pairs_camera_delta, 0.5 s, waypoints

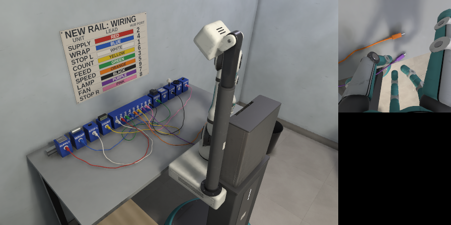R 349 -5 1595, 1 72 69, 91 28 -30, 31, tips 0 -23 146, 113 -37 129, 14 19 146, -14 19 147, -111 -36 131. Base. Camera 969, 1 -82 -57

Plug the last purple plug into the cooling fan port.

position x=+13 y=+11 z=+7 rotation rx=-0.2 ry=+2.2 rz=+0.5 thumb thumb_x=+0 thumb_y=+0 thumb_z=+0 index index_x=+0 index_y=+0 index_z=+0 middle middle_x=+0 middle_y=+0 middle_z=+0 ring ring_x=+0 ring_y=+0 ring_z=+0 little little_x=-2 little_y=-1 little_z=-3 | base forward=+0 left=+0 turn_left=+0.0
